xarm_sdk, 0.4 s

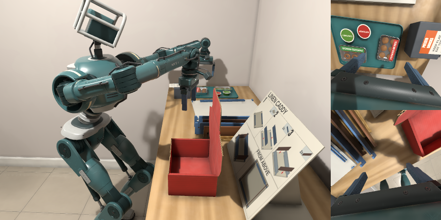R 481 7 186, 0 0 -100, 0 -100 0, 110. L 364 648 137, -2 1 -100, -97 -23 1, 110. Base. Camera 797 -943 587, -38 83 -40, 91 41 -2
right.set_servo_cartesian([480.7, 7.0, 186.0, -180.0, 0.0, 0.0])
right.set_gripper_position(850)
left.set_servo_cartesian([364.1, 647.7, 137.1, 179.3, 0.9, -76.4])
left.set_gripper_position(850)
base.move(0.0, 0.0, 0.0)

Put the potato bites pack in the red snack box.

right.set_servo_cartesian([480.7, 7.3, 185.9, -180.0, 0.0, -0.1])
left.set_servo_cartesian([363.5, 648.2, 128.7, 179.3, 0.9, -76.4])
left.set_gripper_position(773)
